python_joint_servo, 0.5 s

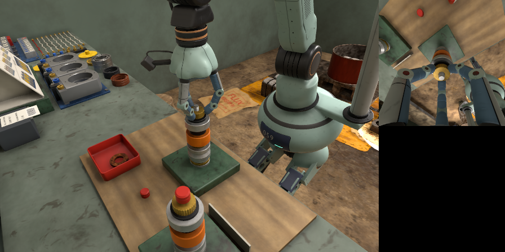R joints -11 9 81 -2 79 166, 467 87 1062, 0 0 -100, -90 -43 -1, 30, tips 0 -23 146, 20 11 146, -20 11 146. Torso joints 156. Base. Camera 734 474 1365, -43 -68 -60, -81 58 -7
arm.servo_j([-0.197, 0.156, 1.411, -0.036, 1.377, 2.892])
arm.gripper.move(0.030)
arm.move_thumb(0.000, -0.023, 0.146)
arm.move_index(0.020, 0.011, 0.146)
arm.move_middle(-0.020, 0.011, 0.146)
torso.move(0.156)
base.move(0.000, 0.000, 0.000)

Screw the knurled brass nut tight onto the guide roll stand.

arm.servo_j([-0.198, 0.158, 1.407, -0.038, 1.381, 2.370])
arm.gripper.move(0.039)
arm.move_thumb(0.000, -0.029, 0.146)
arm.move_index(0.025, 0.014, 0.146)
arm.move_middle(-0.025, 0.014, 0.147)
